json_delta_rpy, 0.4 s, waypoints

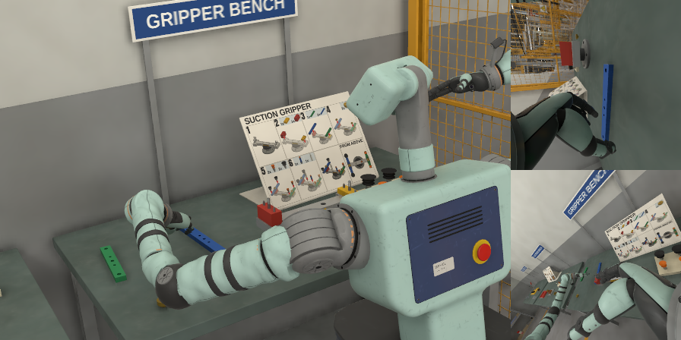R 287 -287 412, -19 97 -12, 93 14 -34, 81, tips 13 -10 103, 18 89 104, 3 89 105. L 652 280 71, 66 -7 -75, 9 100 0, 32, tips 12 -9 105, 13 -70 106, 5 -36 62. Base. Camera -868 848 845, 82 -44 -36, -50 -87 -7

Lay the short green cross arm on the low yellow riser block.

{"right": {"position": {"x": 1.0, "y": 1.1, "z": 0.2}, "thumb": {"thumb_x": -0.1, "thumb_y": 0.1, "thumb_z": 0.0}, "middle": {"middle_x": -0.1, "middle_y": 0.0, "middle_z": 0.0}}, "left": {"position": {"x": 0.9, "y": 0.5, "z": -0.8}, "rotation": {"roll": 0.0, "pitch": 0.0, "yaw": -0.1}, "thumb": {"thumb_x": -0.5, "thumb_y": 0.7, "thumb_z": 0.0}, "index": {"index_x": 0.0, "index_y": -0.1, "index_z": 0.0}, "middle": {"middle_x": 0.0, "middle_y": -0.1, "middle_z": -0.5}}, "base": {"forward": 30.4, "left": 101.8, "turn_left": -0.1}}
